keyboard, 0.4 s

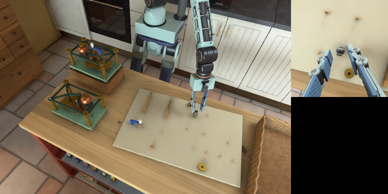R 268 794 586, 3 97 -24, -99 0 -15, 36. Base. Camera 1703, 1 77 63, 100 -1 0

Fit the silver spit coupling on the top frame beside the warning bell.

> f12 q1
